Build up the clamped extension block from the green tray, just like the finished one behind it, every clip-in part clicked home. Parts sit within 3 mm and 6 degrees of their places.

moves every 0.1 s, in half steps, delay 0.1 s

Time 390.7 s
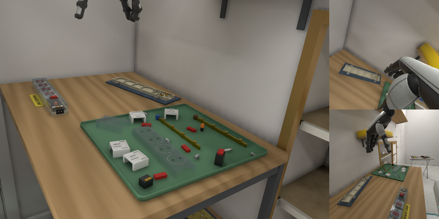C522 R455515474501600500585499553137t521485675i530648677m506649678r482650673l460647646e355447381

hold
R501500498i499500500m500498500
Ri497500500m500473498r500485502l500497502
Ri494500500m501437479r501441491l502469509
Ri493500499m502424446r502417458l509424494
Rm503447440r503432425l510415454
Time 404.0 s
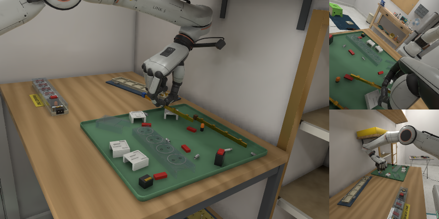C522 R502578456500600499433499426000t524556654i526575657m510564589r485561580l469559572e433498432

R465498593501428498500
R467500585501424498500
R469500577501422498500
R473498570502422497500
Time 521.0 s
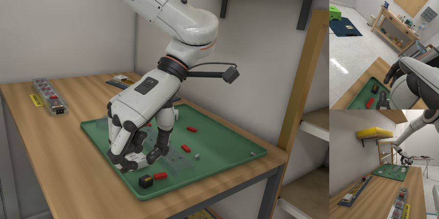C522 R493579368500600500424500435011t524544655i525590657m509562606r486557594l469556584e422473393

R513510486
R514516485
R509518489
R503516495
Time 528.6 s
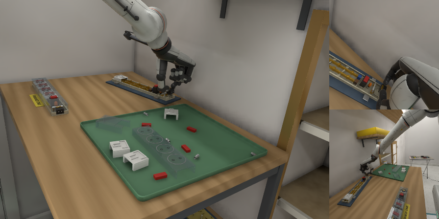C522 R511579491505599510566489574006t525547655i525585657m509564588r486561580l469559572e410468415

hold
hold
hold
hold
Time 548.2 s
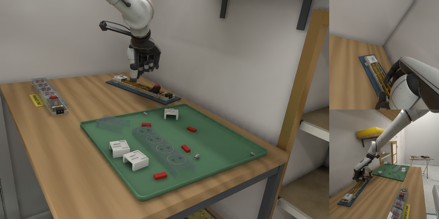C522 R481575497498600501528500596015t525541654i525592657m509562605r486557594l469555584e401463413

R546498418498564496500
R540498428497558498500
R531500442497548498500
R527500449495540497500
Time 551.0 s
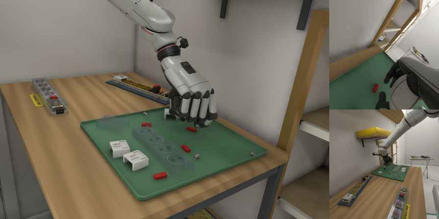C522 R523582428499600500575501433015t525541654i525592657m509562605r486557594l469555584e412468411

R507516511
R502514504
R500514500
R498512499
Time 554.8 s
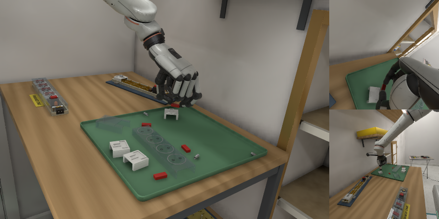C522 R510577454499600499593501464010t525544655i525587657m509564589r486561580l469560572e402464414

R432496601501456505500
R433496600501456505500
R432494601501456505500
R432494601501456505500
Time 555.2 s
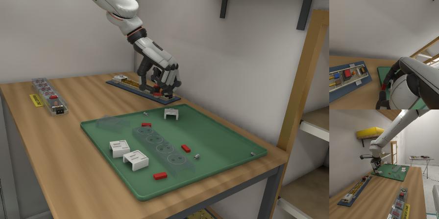C522 R495576476496600496600503496010t525544655i525587657m509564589r486561580l469560572e396462416

R433494600501458505500
R433494600501456505500
R432494601502456504500
R431494603501456503500
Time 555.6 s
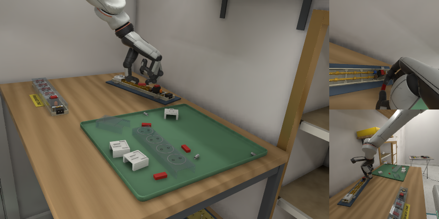C522 R481575498496600494596506528010t525544655i525587657m509564589r486561580l469560572e392462420

R431494603500456504500
R432496601500456504500
R433496600500458504500
R436498595501460503500
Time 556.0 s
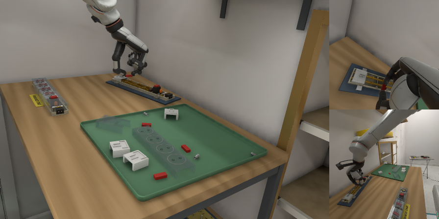C522 R466575520497599489582509557010t525544655i525587657m509564589r486561580l469560572e391465427

R445502579502466504500
R458504561502472504500
R473504538503482502500
R486506520503492502500
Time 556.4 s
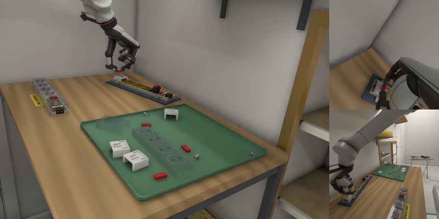C522 R457576534498599488568510573010t525544655i525587657m509564589r486561580l469560572e391467433

R498506503
R503504495
R503502495502500501500
hold
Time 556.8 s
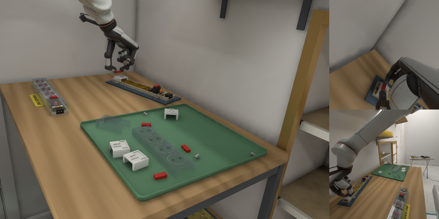C522 R456577535498599489567510573010t525544655i525587657m509564589r486561580l469560572e392468433

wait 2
R501500498
R502500501499500502500
R500504500
R498506499
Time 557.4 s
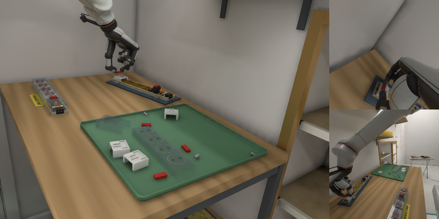C522 R457578535497599488567511573010t525544655i525587657m509564589r486561580l469560572e392468434

R499504497
R501502498
R503502495t501507496
R503500495
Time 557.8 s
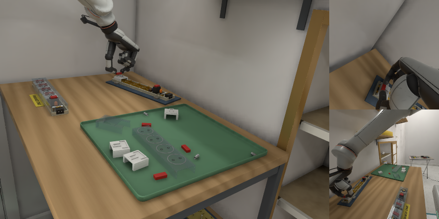C522 R457579535497599488567511573010t525544655i525587657m509564589r486561580l469560572e393469435

R503498495
hold
R500500496
R499502497
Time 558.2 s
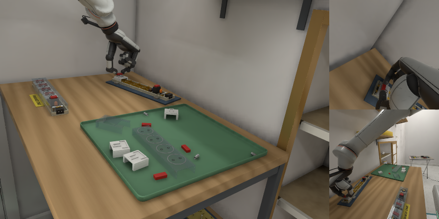C522 R458579535497599488567511573010t525545654i525588657m509564589r486561580l469560572e393469435

R501502498
R502500501503500499500
R501500498507500500500
R499500495513500498500
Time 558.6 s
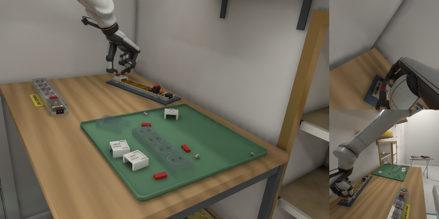C522 R458580535497599489567510573010t525544654i525588657m509564589r486561580l469560572e393469435

R499500495516500496500
R499500495515500495500
R499500495508500498500
hold
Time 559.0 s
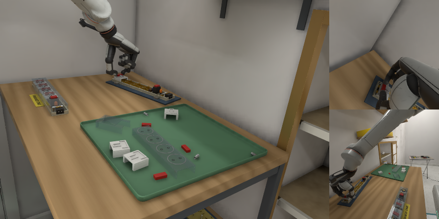C522 R458581535500600499567501574010t525544654i525588657m509564589r486561580l469560572e392467431

hold
hold
Rt500503499i500497499
Rt501500500i500499500
Rt500499500i500501500
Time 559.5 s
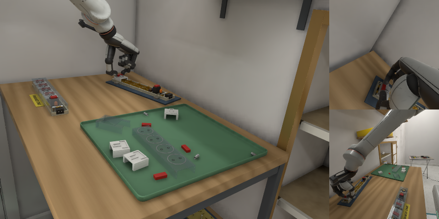C522 R458581535499600500567501574010t525544654i525588657m509564589r486561580l469560572e392467431

Rt500498500i500502500
Rt500497500i500503500
Rt500499500
Ri500503500m500499503r500499502l500499502
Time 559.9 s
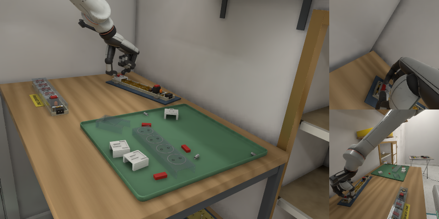C522 R458581535499600500567501574014t525542654i525590657m509564589r486561580l469560572e392467431

Rm500499508r500500505
Ri500501499m500497510r500499506l501497507
Rm500499510r500499504l502496506
R499494497i500499500m500500508r500495506l501498507
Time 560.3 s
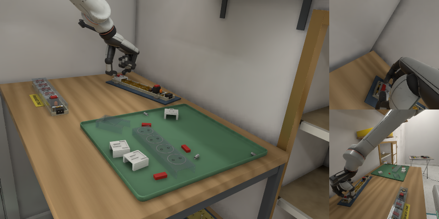C522 R458581535499600500567501574013t525542654i525592656m509561598r486560585l469557577e392467431

R499490497r500497505l501500505
R504482493r500499506
R515474483m500500501r500500503l500500502
R523468476r500500503
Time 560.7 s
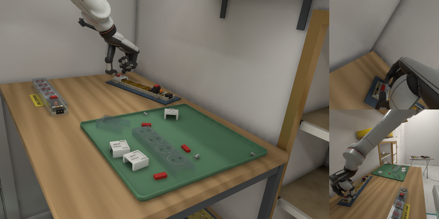C522 R458579534499600500567501574013t525542654i525591657m509562604r486557592l470556583e392466429

R525470477
R517480482l501500501
R508490491
Rm500500501
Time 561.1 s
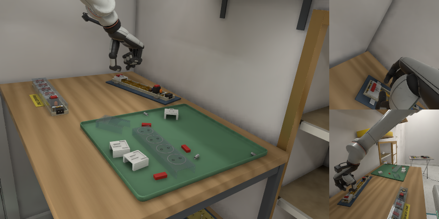C522 R463574530499600500567501574013t525542654i525591657m509562605r486557594l470556585e392464427

hold
R499498497
R502498492t499494500i499505499
R507498483500504500500t499491500i499508499
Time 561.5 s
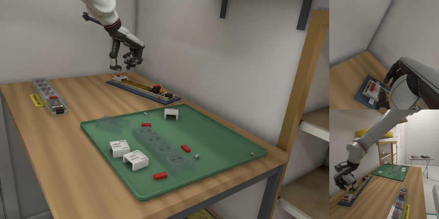C522 R463574530499600499567501574015t525541654i525592657m509562606r486557594l470556585e392464427

R517496466501510498500i499507500
R529496445501516498500
R543498426500522500500
R554498407500528500500
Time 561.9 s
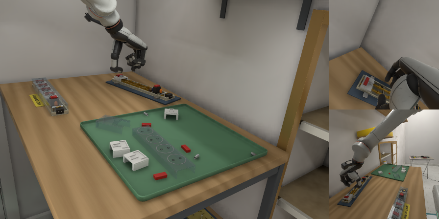C522 R470574519500600500575500566026t524534654i524599656m509562606r486557594l470556585e391462422

R560498396500532500500
R561498395498532499500
R562498393498532499500
R562498393498532499500
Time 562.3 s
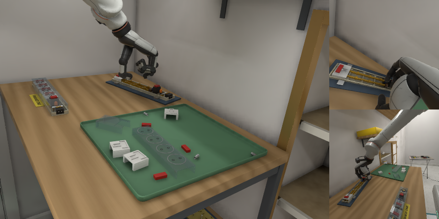C522 R483574497499600502589500546026t524533654i524599656m509562606r486557594l470556585e391460415

R562498393497532498500
R562498393496534500500
R561496395497534498500
R562498393497534498500
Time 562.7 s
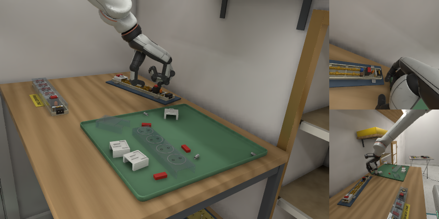C522 R497574475500600501597500523026t524533654i524599657m509562606r486557594l470556585e392459410

R560500396498532499500
R556506403498530499500
R547510419497524498500
R535514439497518498500
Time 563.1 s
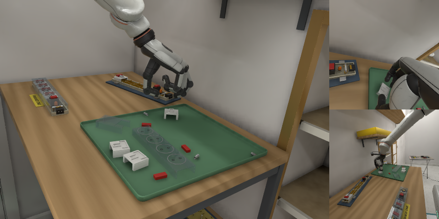C522 R509575454499600502600500502026t524533654i524599657m509562606r486557594l470556585e396460407

R523516460497512498500
R509518480
R501510494498502499500
R498504499
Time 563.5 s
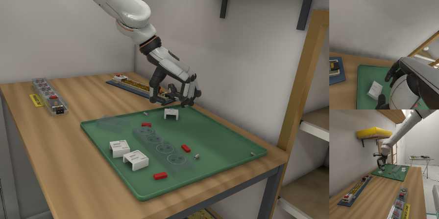C522 R512578449500600501600500496026t524533654i524599657m509562606r486557594l470556585e399461407

hold
hold
hold
R498506508
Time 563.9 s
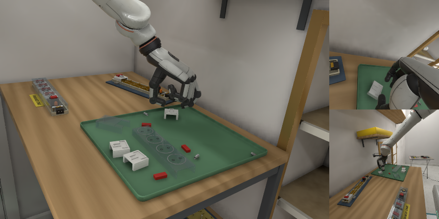C522 R512579449500600500600500496026t524533654i524599657m509562606r486557594l470556585e399461407

R497512517498502499500
R496514519
R497512512
R499516506
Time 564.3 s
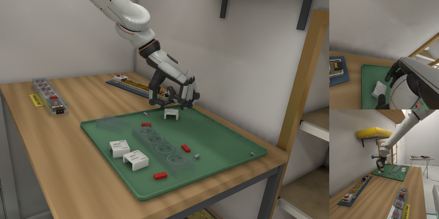C522 R512582453500600499600500495026t524533654i524599657m509562606r486557594l470556585e401462410

R499520502
R498516499
R498508496
hold
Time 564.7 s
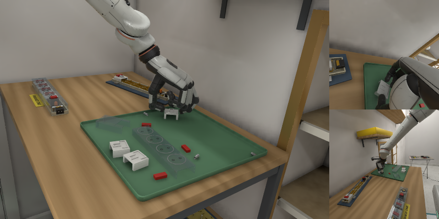C522 R512585453500600500600500495026t524533654i524599657m509562606r486557594l470556585e403463411

hold
R500498500
hold
Rt500505500i500497500
Rt500508500i500495500
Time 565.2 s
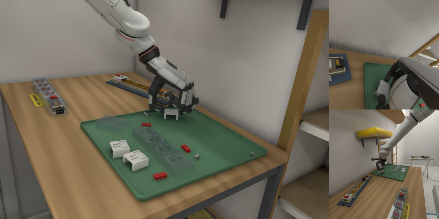C522 R512585453500600500600500495026t524534654i524599657m509562606r486557594l470556585e403463411

Ri500495500
Rt500502500i500498499m500500499r500500499
Rt501502499i501496498m500500497r500500497l500500498
R498496499m500500496r500500496l500500497
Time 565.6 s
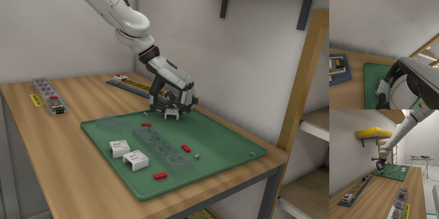C522 R512585453500600500600500495021t524537655i524597657m509562604r486557593l470556584e403463411

R498490499t500503499m500500496l500500497
R498484499t500504499m500500497r499501497l500501497
R498478499
R499472497t500505498i500496499m500500498r500501498
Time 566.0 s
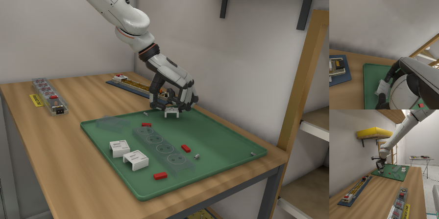C522 R511583453500600500600500495021t524537655i524596656m509562600r486557589l469556581e402463410

R499468497
R498468499t501507498i501494499m500500497r500501498l501500498
R500468500i501494498r500501497
R500480500t501508498i501493498m500501498l500501498
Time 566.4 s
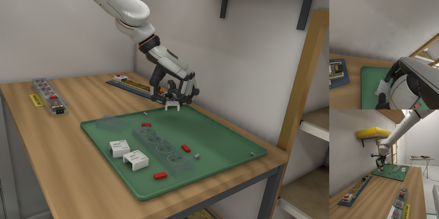C522 R511576453501600500600499495021t524537655i524596657m509562597r486558587l470557579e399461409

Rt501509497i501492497m500501498r500501498l500501498
hold
hold
R498498496500506500500t501511496i502490496m500500498r499501498l501500499
R499500495502514501500
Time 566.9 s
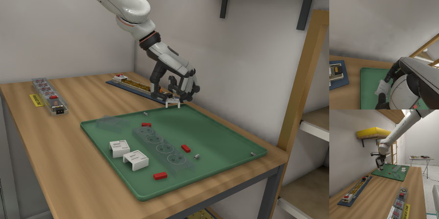C522 R512576453500600500600500495021t524537655i524596656m509563595r486559585l469558577e398461409

R498502492502530501500t501512496i502489496m500500498r500501498l500500498
R496506486502546504500
R496508484503560502500t501513495i501488496m500501498r500501498l500501498
R495508481503570502500
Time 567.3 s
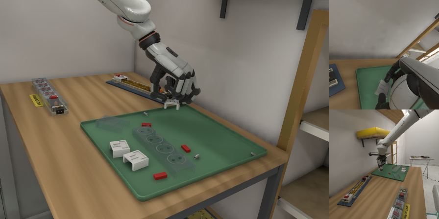C522 R511577451499600503595502468021t524537655i524596656m509563593r486560582l469558575e401463412

R493510480503572502500t501515494i502487495m500501498r499501498
R494512483503570502500
R496516484503558502500
R495518488502544501500m500500498r500500498l500500499
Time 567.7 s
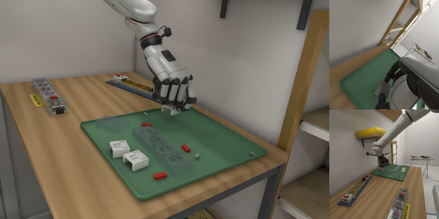C522 R510579447500600507570505429021t524537655i524596657m509564591r485561581l469559574e405466416

R496514491500528500500
R498510496500514500500
R499504497
hold
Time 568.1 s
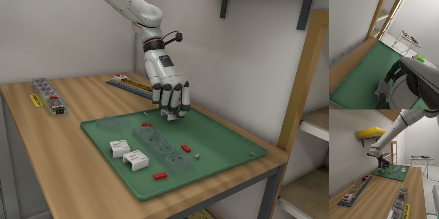C522 R510582446502600509551506414021t524537655i524596657m509564589r486561579l468559572e410469419

hold
R498500499
hold
R498506499
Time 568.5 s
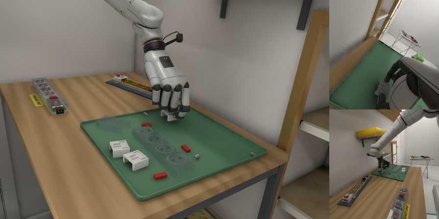C522 R510582446502600508551506414021t524537655i524596657m509564589r486561579l468559572e410469419

R498512499498502499500
R498512499
R498508499
R499504497
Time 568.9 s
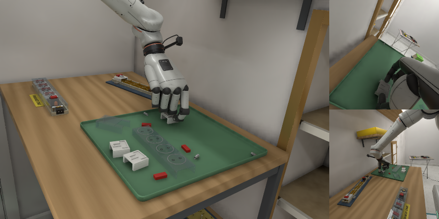C522 R510585446502600507551505414021t524537655i524596657m509564589r486561579l468559572e411470419

R499504497
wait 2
R498500499t501508498i501493498
Rt500501500i500499500
Rt500499500i500501500
Rt500498500i500502500
Rt500497500i500502500
R498498499i500502500
hold
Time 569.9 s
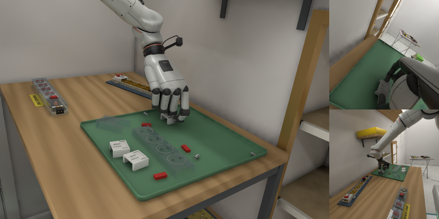C522 R510585446502600507551505414025t524535655i524598657m509564589r486561579l468559572e411470420

Rm500499503r500499502l500499502
Rm500499508l500500504
R501490498500498500500m500499508r500497508l501499504
R501482498500494500500m500500509r500498506l502498508
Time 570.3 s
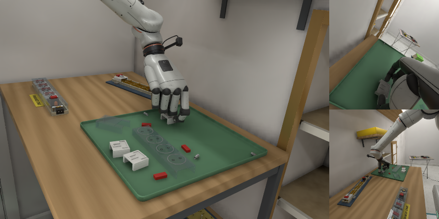C522 R510585446502600507551505414026t524534655i524599657m509563595r486560582l468558575e411470419

R500478500500484500500m500499508
R500478500500472500500m500499507r500500503l500500504
R501480498500456500500r500500503l500500502
R503486499500442500500r500500503l501500502
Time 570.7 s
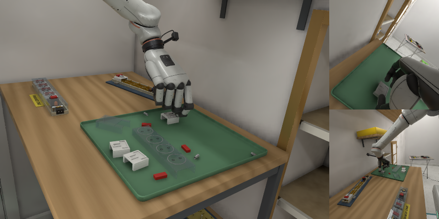C522 R510580446500600507568505427026t524534655i524599657m509562605r486558589l469557582e406466416

R503492499500432500500r500500503
R502494501500428500500r500500503l501499501
R502496501501432498500
R502496501501436498500r500500502l500499501
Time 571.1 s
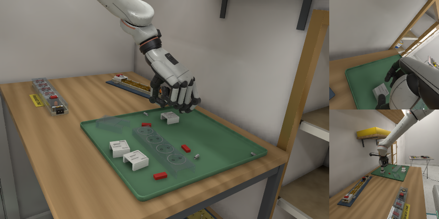C522 R511580447496600505595505470026t524534655i524599657m509562605r486558593l470556584e401462409

R501496498501444498500
R501496498502456497500
R501496498504464498500
R501498498503464499500
